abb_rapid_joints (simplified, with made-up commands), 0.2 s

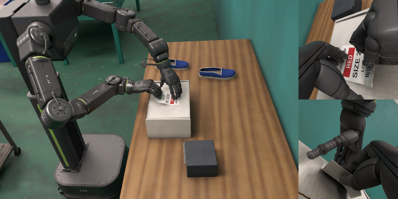R joints 32 52 -69 118 -36 -62 96, 535 -178 145, 70 2 -72, 72 -2 70, 0, tips 12 33 104, 17 43 106, 1 45 104, -10 37 100, -23 41 92. L joints 74 -7 -85 51 68 -57 10, 573 -152 134, -9 11 -99, -64 76 14, 81, tips 13 11 103, 17 -89 104, 3 -88 106, -11 -90 102, -24 -88 86. Torso joints 776. Base. Camera 667 -1110 895, -15 76 -64, 99 10 -10
T_ROB_R: MoveAbsJ [32.2,51.8,-69.3,118.1,-36.4,-62.1,95.7], v10, fine, tool0;
T_ROB_R: g_MoveTo 0.0;
T_ROB_R: Set_thumb [11.8,33.3,104.5];
T_ROB_R: Set_index [17.3,43.4,105.8];
T_ROB_R: Set_middle [1.3,44.6,104.2];
T_ROB_R: Set_ring [-10.0,37.4,99.5];
T_ROB_R: Set_little [-22.8,41.0,91.9];
T_ROB_L: MoveAbsJ [73.6,-7.3,-84.5,51.1,67.6,-57.0,10.0], v10, fine, tool0;
T_ROB_L: g_MoveTo 80.6;
T_ROB_L: Set_thumb [12.9,10.7,103.2];
T_ROB_L: Set_index [17.4,-88.9,104.3];
T_ROB_L: Set_middle [3.0,-88.2,105.8];
T_ROB_L: Set_ring [-10.7,-90.2,102.3];
T_ROB_L: Set_little [-23.6,-87.6,85.9];
Set_torso [776.3];
Set_base [0.0,0.0,0.0];

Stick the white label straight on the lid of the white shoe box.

T_ROB_R: MoveAbsJ [32.3,51.8,-69.2,118.0,-36.2,-62.0,95.7], v10, fine, tool0;
T_ROB_R: g_MoveTo 0.9;
T_ROB_R: Set_thumb [12.6,32.5,104.3];
T_ROB_R: Set_index [17.3,49.4,106.8];
T_ROB_R: Set_middle [0.3,47.6,104.2];
T_ROB_R: Set_ring [-10.0,41.4,99.5];
T_ROB_R: Set_little [-22.9,43.3,92.0];
T_ROB_L: MoveAbsJ [73.4,-8.0,-84.5,49.4,68.3,-57.4,8.9], v40, fine, tool0;
T_ROB_L: Set_thumb [12.1,10.4,103.2];
T_ROB_L: Set_index [17.4,-89.0,104.5];
T_ROB_L: Set_middle [3.9,-91.9,106.1];
T_ROB_L: Set_ring [-10.7,-90.1,102.4];
T_ROB_L: Set_little [-23.2,-88.2,85.3];
Set_base [0.0,-0.1,0.0];
